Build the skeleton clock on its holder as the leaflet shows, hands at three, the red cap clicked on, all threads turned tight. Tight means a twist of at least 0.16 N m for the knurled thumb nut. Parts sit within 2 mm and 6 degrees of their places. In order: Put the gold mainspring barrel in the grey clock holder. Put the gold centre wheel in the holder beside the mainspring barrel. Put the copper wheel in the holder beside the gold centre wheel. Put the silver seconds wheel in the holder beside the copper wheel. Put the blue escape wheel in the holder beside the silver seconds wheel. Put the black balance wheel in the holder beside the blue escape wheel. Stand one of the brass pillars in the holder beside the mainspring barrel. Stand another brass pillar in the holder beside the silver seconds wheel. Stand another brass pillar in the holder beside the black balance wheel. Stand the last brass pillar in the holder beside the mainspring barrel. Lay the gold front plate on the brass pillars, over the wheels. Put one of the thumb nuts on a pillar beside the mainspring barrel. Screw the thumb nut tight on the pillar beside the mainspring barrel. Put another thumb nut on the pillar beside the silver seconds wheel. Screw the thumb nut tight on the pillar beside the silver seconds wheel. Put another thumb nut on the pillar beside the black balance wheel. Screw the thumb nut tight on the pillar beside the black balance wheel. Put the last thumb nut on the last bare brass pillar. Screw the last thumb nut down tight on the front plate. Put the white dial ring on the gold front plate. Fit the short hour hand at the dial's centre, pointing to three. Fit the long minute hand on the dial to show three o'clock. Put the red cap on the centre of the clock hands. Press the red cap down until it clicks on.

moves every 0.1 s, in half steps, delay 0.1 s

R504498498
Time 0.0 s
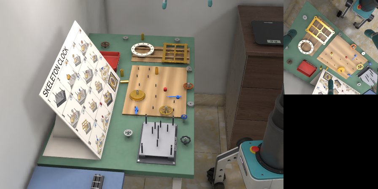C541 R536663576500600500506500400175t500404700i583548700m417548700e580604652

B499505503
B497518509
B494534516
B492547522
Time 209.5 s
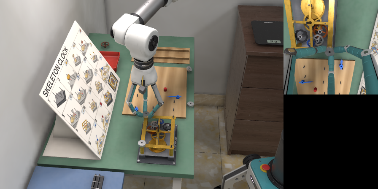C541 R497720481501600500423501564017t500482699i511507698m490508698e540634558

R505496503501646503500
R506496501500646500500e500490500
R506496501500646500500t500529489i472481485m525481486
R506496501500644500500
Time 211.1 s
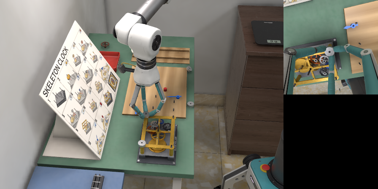C541 R499720481500600499576501565017t500482699i512506698m491508698e540631560

R503496499500532500500i470484485m520476487
hold
hold
hold
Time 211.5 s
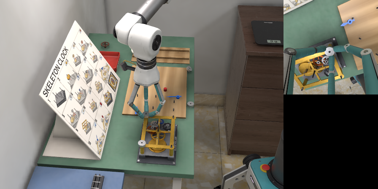C541 R499720481500600499586501552017t500482699i512506698m491508697e540630560

Rt501530488i469485485m520475487
hold
R503496502503504499500
R503496502503514499500t501530488m520474486
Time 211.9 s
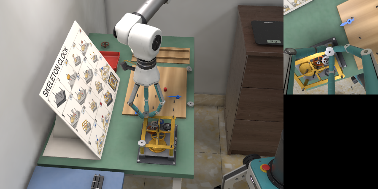C541 R499720481500600499586501551017t500482699i512506698m491508698e540630560

R504496500500524500500
R503496499500532500500
R503496499500534500500t501532488i468484484m521473486
R503496499500528500500t501532487
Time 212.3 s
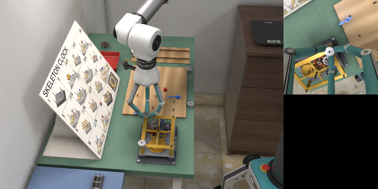C541 R499720481500600499591500543017t500481699i512506698m491507697e540630559

Rt501532487
Rt501532488m520472486
Rt501531488i469484485
hold
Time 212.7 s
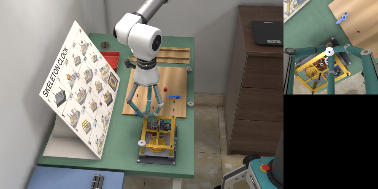C541 R499720481500600499595500532017t500481699i512506698m490507698e540630559

hold
R503496499502512501500t501531488i469485485m519473486
R503496499502524501500
R503496499502534501500
R503496499500536500500e500494496
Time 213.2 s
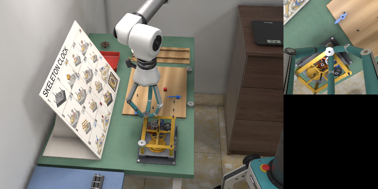C541 R499720481500600500597501525017t500481699i512506698m490507698e540630559

R503496499500528500500
hold
Rt501531487m519471486
Rt501531487i468486485m518471486
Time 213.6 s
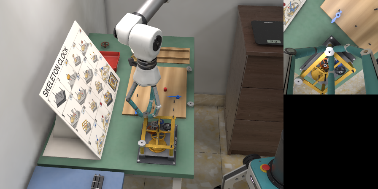C541 R499720481499600500599501512017t500481699i512505698m490507698e540629559

Rt501532487
Rt501532487i467486484m519470485
R503496499501508498500t501534486i466485483m521469484
R503496499500520500500t501534486
R503496499500530500500t501534486m520469484
